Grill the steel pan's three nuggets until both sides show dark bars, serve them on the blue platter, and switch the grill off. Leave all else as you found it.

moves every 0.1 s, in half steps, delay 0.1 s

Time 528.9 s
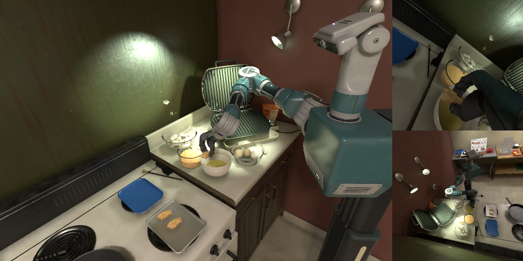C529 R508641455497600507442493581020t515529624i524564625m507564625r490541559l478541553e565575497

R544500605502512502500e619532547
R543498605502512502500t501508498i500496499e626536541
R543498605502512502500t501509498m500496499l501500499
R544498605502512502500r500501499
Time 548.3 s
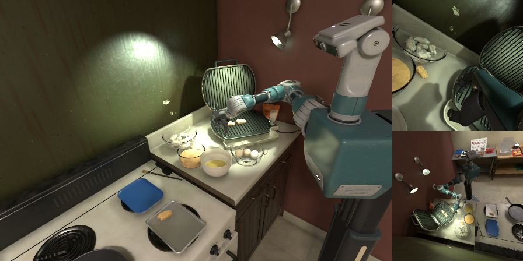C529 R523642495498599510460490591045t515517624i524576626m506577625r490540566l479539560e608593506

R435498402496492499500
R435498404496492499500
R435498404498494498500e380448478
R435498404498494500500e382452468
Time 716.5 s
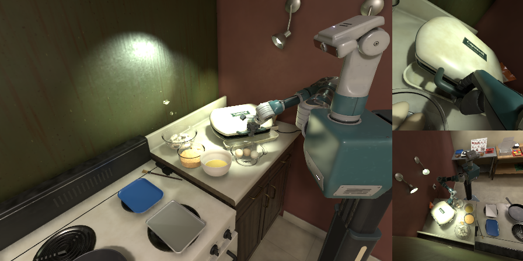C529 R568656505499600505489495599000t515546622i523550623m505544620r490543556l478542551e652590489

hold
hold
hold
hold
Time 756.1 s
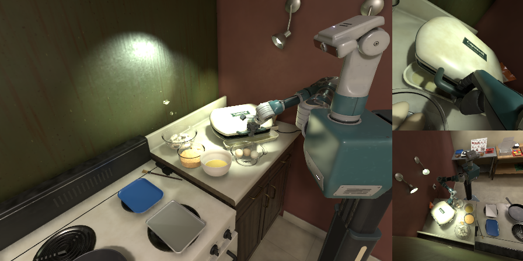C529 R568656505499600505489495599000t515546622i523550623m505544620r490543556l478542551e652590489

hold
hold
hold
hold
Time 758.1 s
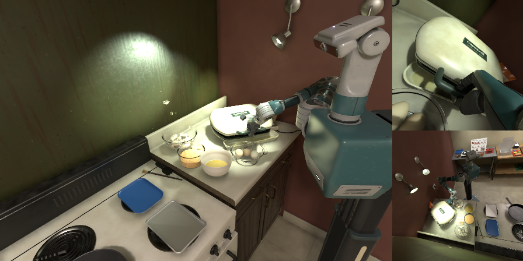C529 R568656505499600505489495599000t515546622i523550623m505544620r490543556l478542551e652590489

hold
hold
hold
hold
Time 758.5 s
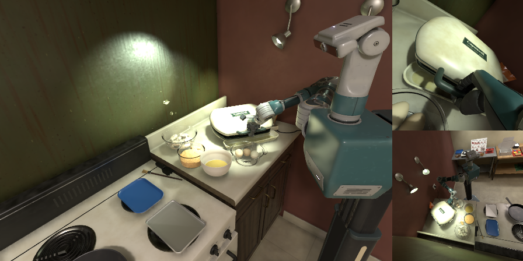C529 R568656505499600505489495599000t515546622i523550623m505544620r490543556l478542551e652590489

hold
hold
hold
hold
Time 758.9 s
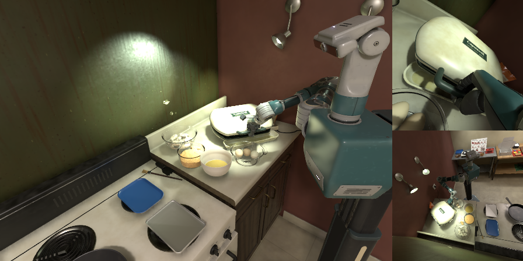C529 R568656505499600505489495599000t515546622i523550623m505544620r490543556l478542551e652590489

hold
hold
hold
hold
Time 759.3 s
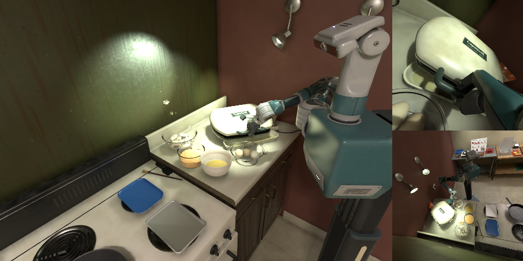C529 R568656505499600505489495599000t515546622i523550623m505544620r490543556l478542551e652590489

hold
hold
hold
hold
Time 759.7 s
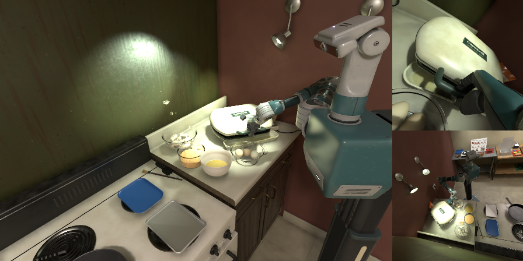C529 R568656505499600505489495599000t515546622i523550623m505544620r490543556l478542551e652590489

hold
hold
hold
hold
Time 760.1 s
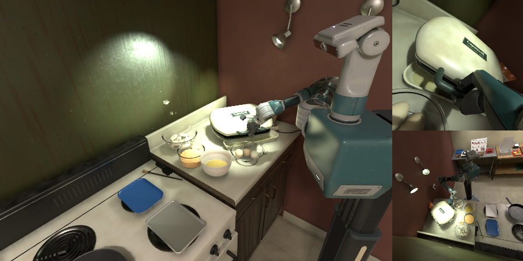C529 R568656505499600505489495599000t515546622i523550623m505544620r490543556l478542551e652590489

hold
hold
hold
hold
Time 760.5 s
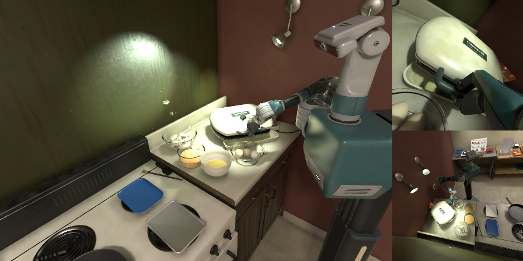C529 R568656505499600505489495599000t515546622i523550623m505544620r490543556l478542551e652590489

hold
hold
hold
hold
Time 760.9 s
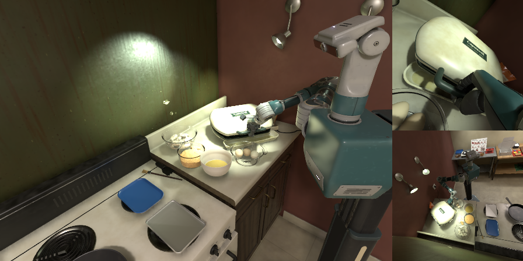C529 R568656505499600505489495599000t515546622i523550623m505544620r490543556l478542551e652590489

hold
hold
hold
hold
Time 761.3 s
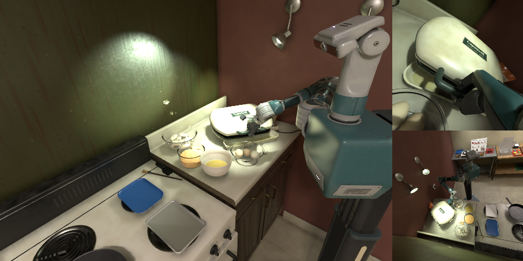C529 R568656505499600505489495599000t515546622i523550623m505544620r490543556l478542551e652590489

hold
hold
hold
hold
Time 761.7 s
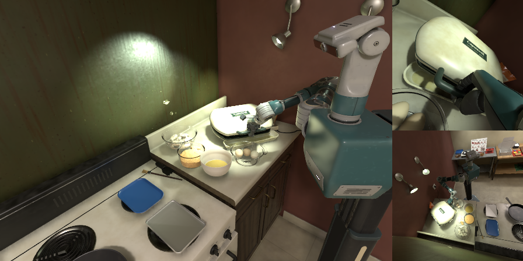C529 R568656505499600505489495599000t515546622i523550623m505544620r490543556l478542551e652590489

hold
hold
hold
hold
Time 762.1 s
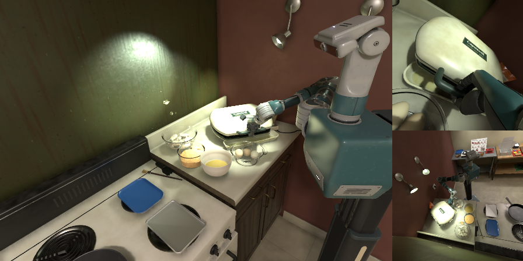C529 R568656505499600505489495599000t515546622i523550623m505544620r490543556l478542551e652590489

hold
hold
hold
hold
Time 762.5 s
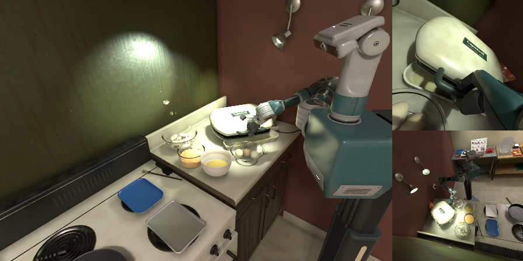C529 R568656505499600505489495599000t515546622i523550623m505544620r490543556l478542551e652590489

hold
hold
hold
hold
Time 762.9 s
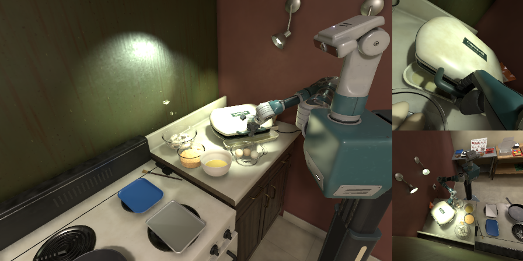C529 R568656505499600505489495599000t515546622i523550623m505544620r490543556l478542551e652590489

hold
hold
hold
hold
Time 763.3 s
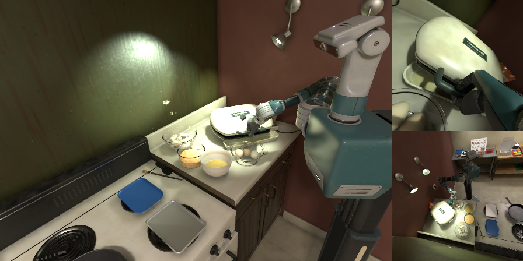C529 R568656505499600505489495599000t515546622i523550623m505544620r490543556l478542551e652590489

hold
hold
hold
hold
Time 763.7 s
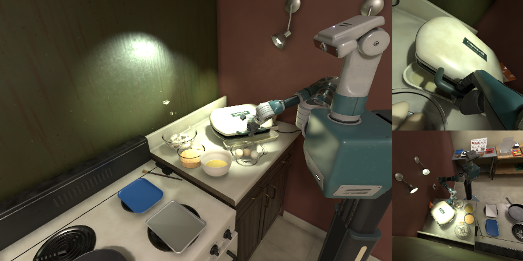C529 R568656505499600505489495599000t515546622i523550623m505544620r490543556l478542551e652590489

hold
hold
hold
hold
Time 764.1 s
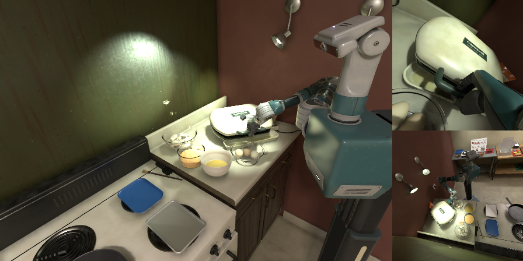C529 R568656505499600505489495599000t515546622i523550623m505544620r490543556l478542551e652590489

hold
hold
hold
hold
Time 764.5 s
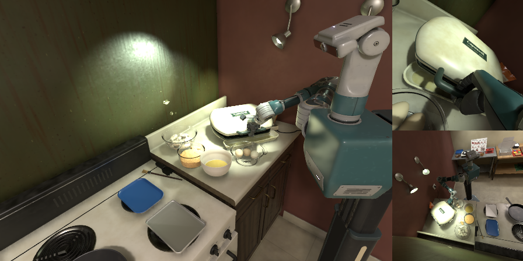C529 R568656505499600505489495599000t515546622i523550623m505544620r490543556l478542551e652590489

hold
hold
hold
hold
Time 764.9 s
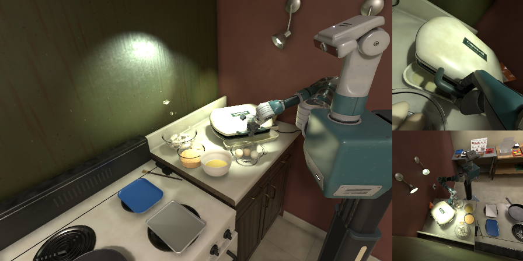C529 R568656505499600505489495599000t515546622i523550623m505544620r490543556l478542551e652590489

hold
hold
hold
hold
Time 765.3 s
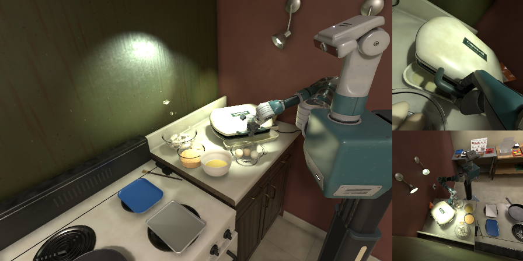C529 R568656505499600505489495599000t515546622i523550623m505544620r490543556l478542551e652590489

hold
hold
hold
hold
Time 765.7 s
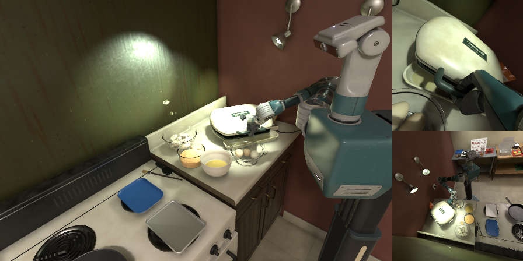C529 R568656505499600505489495599000t515546622i523550623m505544620r490543556l478542551e652590489

hold
hold
hold
hold
